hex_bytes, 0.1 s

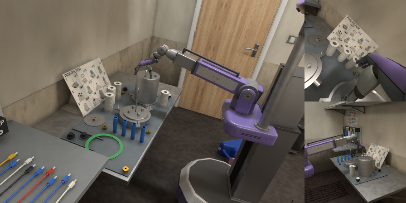R 18 598 1422, 0 100 0, -97 0 23, 93, tips 15 -10 122, 21 103 119, 4 105 123, -13 105 119, -28 101 98. Base. Camera 1555, 7 49 87, 99 -14 0

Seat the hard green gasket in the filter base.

87E812822800800800000800800800800800800800800800800800800800800800800800800
